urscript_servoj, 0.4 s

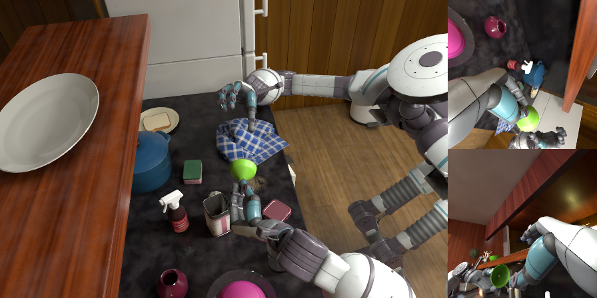R joints 96 52 -40 120 -125 10 -117, 720 -51 330, 28 95 -16, 55 -2 84, 96, tips 21 0 153, 30 116 155, 6 116 154. L joints 108 57 -45 97 124 -61 102, 784 174 278, -8 -98 18, -60 19 77, 3, tips 22 -44 153, 30 -66 154, 6 -68 155. Torso joints 282. Camera 914 765 1008, -12 -71 -69, -97 23 -7
servoj([1.6790, 0.9065, -0.7031, 2.0921, -2.1872, 0.1668, -2.0367]) # right
rq_move(50) # right
set_thumb([0.021, 0.000, 0.153]) # right
set_index([0.030, 0.116, 0.155]) # right
set_middle([0.006, 0.116, 0.154]) # right
servoj([1.8781, 0.9918, -0.7925, 1.6889, 2.1631, -1.0597, 1.7863]) # left
rq_move(249) # left
set_thumb([0.022, -0.044, 0.153]) # left
set_index([0.030, -0.066, 0.154]) # left
set_middle([0.006, -0.068, 0.155]) # left
set_torso([0.282])

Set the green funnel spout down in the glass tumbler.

servoj([1.9401, 0.9315, -0.9965, 2.0096, -2.0775, 0.0450, -2.1086]) # right
rq_move(49) # right
servoj([1.8543, 0.8954, -0.7880, 1.7306, 2.2209, -0.9089, 1.9073]) # left
rq_move(255) # left
set_thumb([0.022, -0.055, 0.150]) # left
set_index([0.029, -0.062, 0.152]) # left
set_middle([0.007, -0.061, 0.151]) # left
